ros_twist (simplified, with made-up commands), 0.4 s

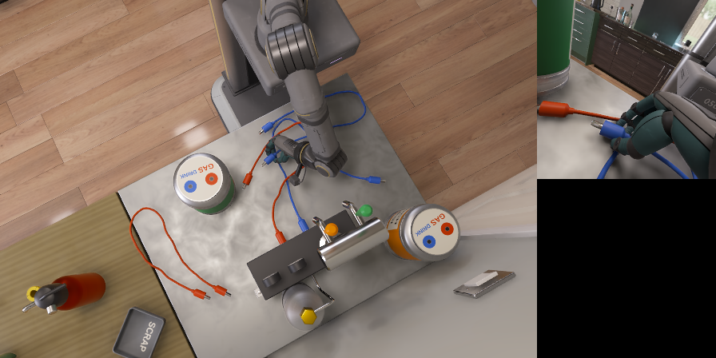R 326 -166 21, -3 -40 -92, -99 -12 8, 12, tips 11 24 104, 19 50 105, 3 47 105. Base. Camera 553 -296 1146, -15 8 -99, 46 89 0

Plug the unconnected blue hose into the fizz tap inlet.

twist: {linear: {x: 0.076, y: 0.016, z: 0.085}, angular: {x: 0.02, y: -0.09, z: 0.62}}
gripper: {position: 0.000}
thumb: {thumb_x: -0.001, thumb_y: -0.011, thumb_z: 0.005}
index: {index_x: -0.002, index_y: 0.006, index_z: 0.004}
middle: {middle_x: -0.001, middle_y: 0.001, middle_z: 0.002}
cmd_vel: {linear: {x: 0.000, y: 0.000}, angular: {z: 0.000}}
